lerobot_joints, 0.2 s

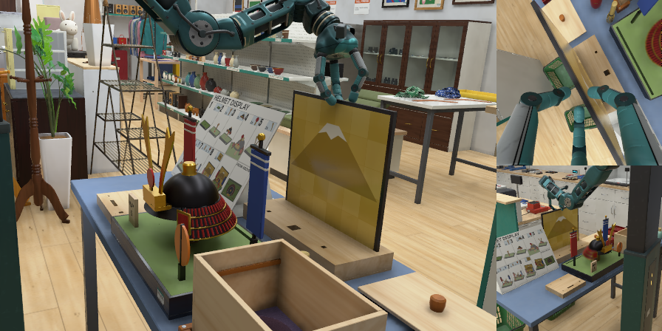R joints 14 40 75 -50 -84 -136, 569 -262 1088, -7 -33 -94, -33 90 -29, 32, tips 0 -24 153, 21 12 153, -21 12 153. Torso joints 813. Base. Camera -263 -943 1208, 62 74 -26, 77 -64 5
{"j1.pos": 14.2, "j2.pos": 39.7, "j3.pos": 74.8, "j4.pos": -50.4, "j5.pos": -84.1, "j6.pos": -136.0, "grip.pos": 22, "thumb_x.pos": 0.0, "thumb_y.pos": -24.4, "thumb_z.pos": 152.7, "index_x.pos": 21.2, "index_y.pos": 12.2, "index_z.pos": 153.0, "middle_x.pos": -20.9, "middle_y.pos": 12.0, "middle_z.pos": 152.7, "t1.pos": 813.1, "forward.pos": 0.0, "left.pos": 0.0, "turn_left.pos": 0.0}

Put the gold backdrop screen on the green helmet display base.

{"j1.pos": 14.2, "j2.pos": 38.7, "j3.pos": 72.9, "j4.pos": -50.7, "j5.pos": -82.1, "j6.pos": -133.7, "grip.pos": 14, "thumb_x.pos": 0.0, "thumb_y.pos": -19.1, "thumb_z.pos": 152.8, "index_x.pos": 16.6, "index_y.pos": 9.5, "index_z.pos": 153.0, "middle_x.pos": -16.2, "middle_y.pos": 9.3, "middle_z.pos": 152.7, "t1.pos": 813.1, "forward.pos": -0.2, "left.pos": 0.0, "turn_left.pos": 0.0}
